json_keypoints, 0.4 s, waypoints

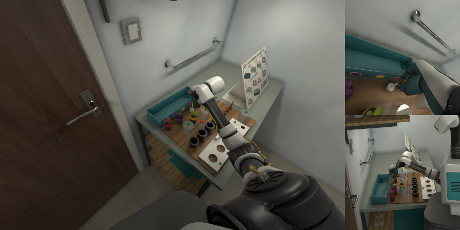R 547 -441 97, 9 -1 -100, 98 -18 9, 0, tips 15 39 124, 16 55 125, 6 44 72, -10 40 64, -21 39 58. Base. Head -28 45. Camera 88 -43 623, 59 -33 -74, -47 -88 2
{"arm": {"points": [536.8, -439.6, 217.0, 537.4, -439.4, 96.6, 557.0, -442.9, 98.3], "thumb": [15.0, 38.5, 124.2], "index": [16.2, 55.2, 125.5], "middle": [6.5, 43.8, 72.2], "ring": [-10.1, 40.3, 63.9], "little": [-21.3, 39.1, 57.7]}, "base": [0.0, 0.0, 0.000], "head": [-0.489, 0.786]}

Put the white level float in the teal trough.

{"arm": {"points": [540.7, -440.2, 267.3, 541.6, -441.1, 146.9, 561.2, -444.9, 148.7], "thumb": [15.8, 45.5, 122.2], "index": [17.1, 48.2, 123.4], "middle": [6.5, 43.9, 67.5], "ring": [-10.0, 40.2, 59.6], "little": [-20.2, 39.6, 55.0]}}
